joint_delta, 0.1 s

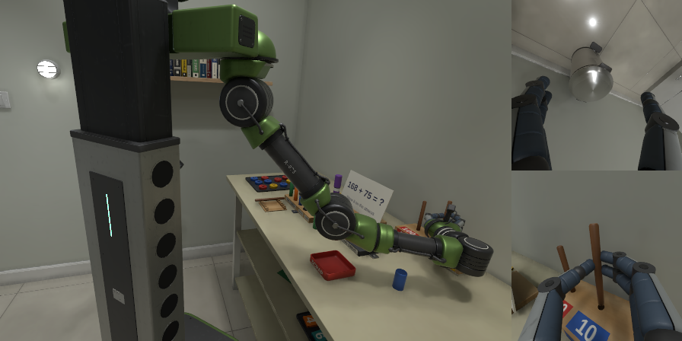R joints 73 36 51 89 -105 -3, 485 -750 909, 99 -15 0, -15 -99 0, 5, tips 0 -10 144, 12 12 146, -12 12 146. L joints 32 29 51 -46 -109 -46, 442 584 644, -15 26 -95, -95 23 21, 126, tips 0 75 145, 12 -74 147, -12 -74 147. Torso joints 506. Base. Camera -537 -591 1292, 84 46 -30, 49 -87 5

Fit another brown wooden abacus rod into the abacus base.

R499498498499501496495t500526485i500473485m500472485 B500500500
